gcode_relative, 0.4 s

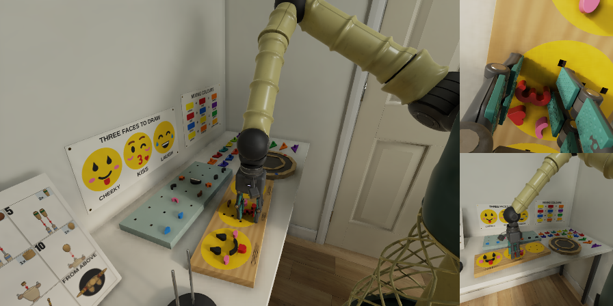R 601 -250 45, 0 -1 -100, 90 -43 1, 40. Base. Camera 751 277 510, -15 -89 -43, -99 16 0

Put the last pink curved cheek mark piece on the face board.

G91 G1 X-0.3 Y0.8 Z4.3 A0.0 B0.0 C0.0 S52.8
